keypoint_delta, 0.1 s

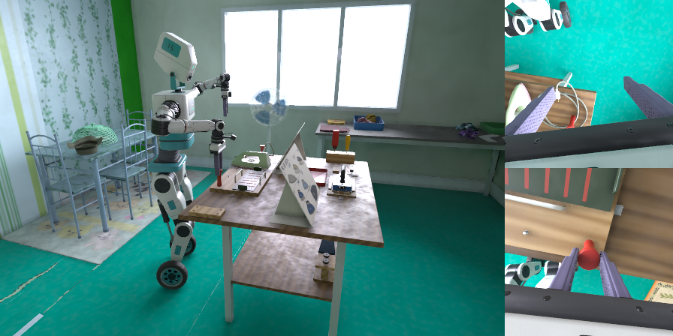R -184 572 1628, -1 100 0, -22 0 -98, 38. L -199 369 2365, 0 100 0, -2 0 100, 128. Base. Camera 679, 0 32 95, 100 0 0

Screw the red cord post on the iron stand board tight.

R502500500518500480483500519 L500500500 B500500500
